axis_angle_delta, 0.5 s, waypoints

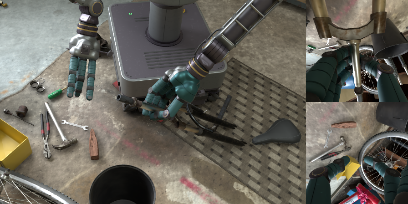R 370 -472 323, 52 -27 -81, 85 4 53, 49, tips 0 -40 232, 37 164 207, 0 38 235, -37 164 207. L 584 -181 362, 12 -61 -78, 99 7 10, 0, tips 0 10 231, 37 -5 234, 0 -13 235, -37 -1 232. Camera 1372 -421 1402, -62 18 -76, 20 98 7

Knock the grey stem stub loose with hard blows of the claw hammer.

right position: 5.2 1.7 10.4; rotation: 0.47 0.83 0.28 13.0; gripper: 4.9; thumb: 0.0 0.0 0.0; middle: 0.0 0.0 0.0; ring: 0.0 0.0 0.0
left position: -3.4 -3.0 -4.2; rotation: 0.85 -0.04 -0.53 7.4; gripper: 0.0; thumb: 0.0 -1.6 -0.7; index: 0.0 1.0 -0.4; middle: 0.0 1.3 -0.5; ring: 0.0 0.3 -0.1
